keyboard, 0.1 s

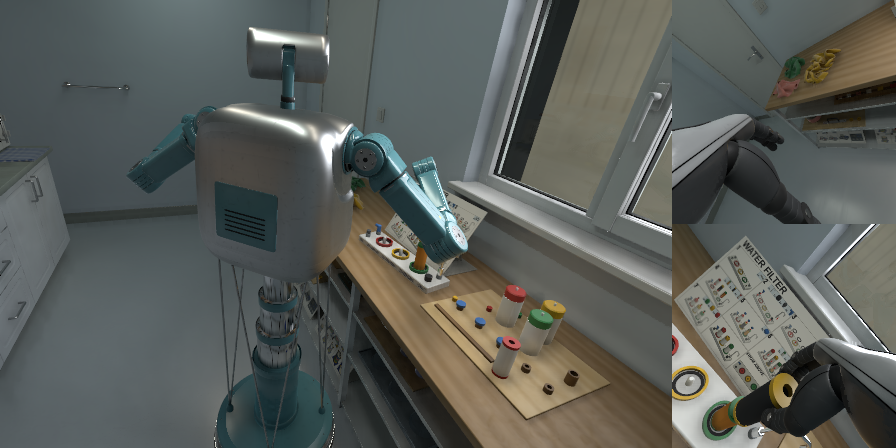R 380 490 1135, 0 100 -2, 79 1 62, 34, tips 15 22 125, 24 71 125, 6 71 125. L -449 460 1407, 0 100 0, -38 0 -92, 96, tips 15 12 123, 21 -106 124, 4 -106 125. Base. Camera 741, 4 43 90, 100 -8 0

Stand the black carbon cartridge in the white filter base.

R> a10 r3 w21 q1 x15
